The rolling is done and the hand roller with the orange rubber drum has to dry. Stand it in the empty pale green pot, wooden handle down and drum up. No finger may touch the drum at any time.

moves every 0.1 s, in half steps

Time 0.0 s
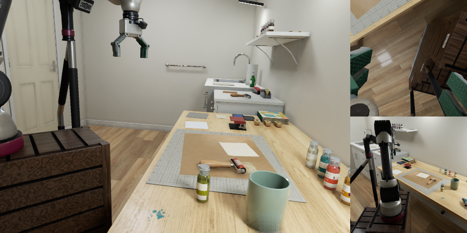C514 R449501507499600500419499442112

R498498501
R505500496500498500500
R516506487500494500500
R534518471503490501500
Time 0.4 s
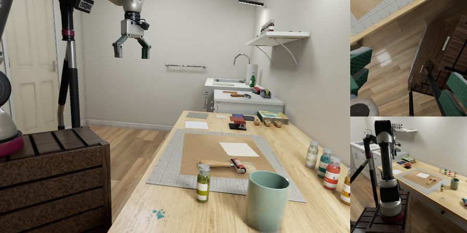C514 R451502505499600500420499440112

R554528457503484501500
R568536445503478501500
R576540442503476501500
R577540439503476501500
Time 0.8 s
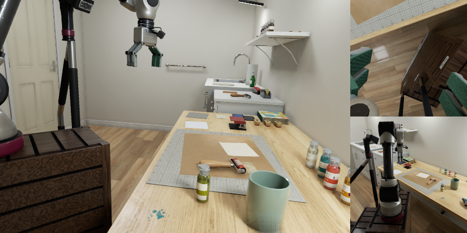C514 R465509495497600502430499429112

R577542439501476502497
R575542440501478502500
R575542440503478501500
R573542440503476501500
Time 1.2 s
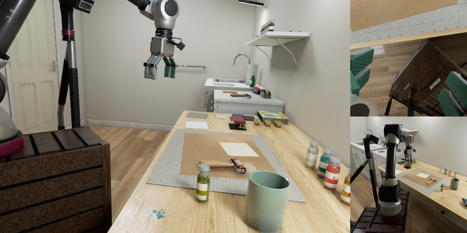C514 R484520480494600504445500416109

R573544440501476502500
R574544442501476502500
R572544443501478502496
R571546441501478502500
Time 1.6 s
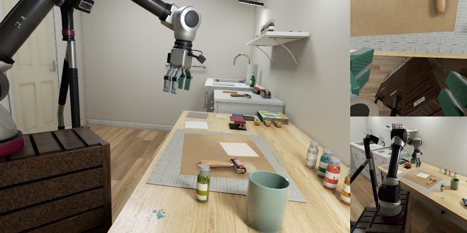C514 R500530468490599504460500408109

R569548442501476502495
R568550445501476502500
R568550445501478502500
R568552445501478502500
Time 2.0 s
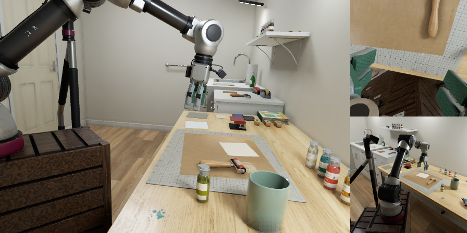C514 R516541456486599504477500403104

R565554448499476503496
R564556451499476503500
R560560450500478504497
R555564454500478504500
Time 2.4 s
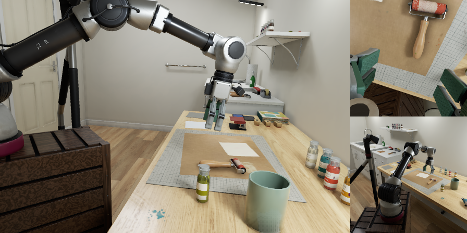C514 R530554445482598501495500400097

R549566461500480504500
R536556471499484503500
R520542481500490500500
R508520493500494500500
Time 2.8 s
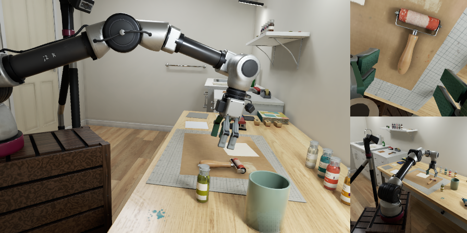C514 R537566440480598499505500400097

R502506499
hold
hold
hold
hold
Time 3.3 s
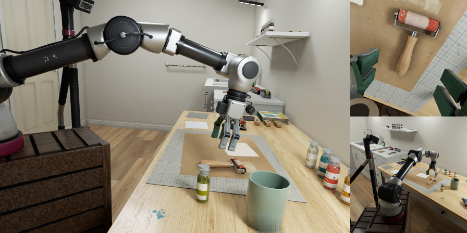C514 R538566440480598499506500400097

R496494500
R494492500
hold
hold
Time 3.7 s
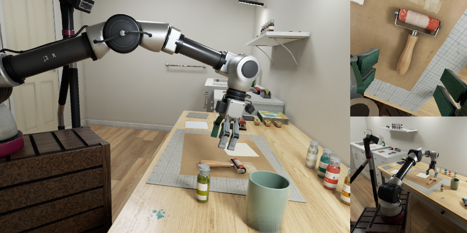C514 R537566440480598499506500400097

hold
R501504504500500500490
R509514505501500502464
R516530509500500504500
R521544509500502504460
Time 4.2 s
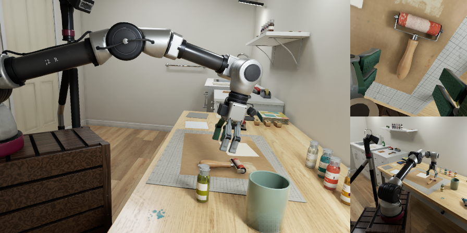C514 R539568441479598499506500400094

R514554507499502503461
R503554503500500500484
R498542501
R498530501
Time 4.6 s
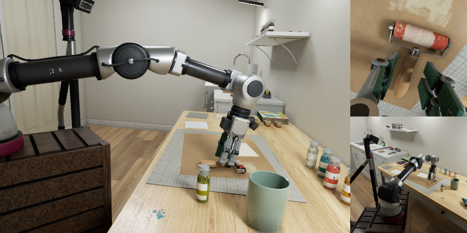C514 R542581442477597499505500400046

R498520501
R496510501
hold
R498496501
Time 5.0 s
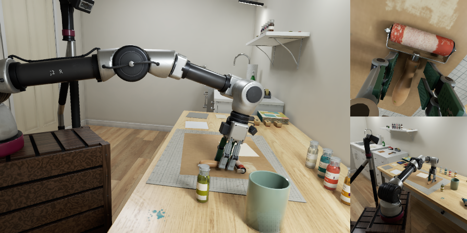C514 R542584442477597499505500400046

hold
hold
R497496499500500500460
R497496499500500500460
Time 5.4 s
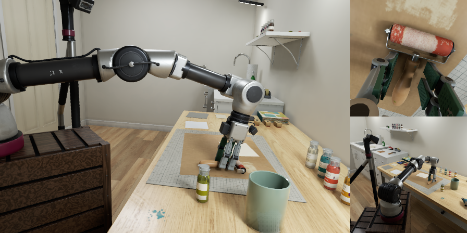C514 R542584442477597499505500400046

R496498501500500500460
R496498501500500500460
R496496501500500500473
hold
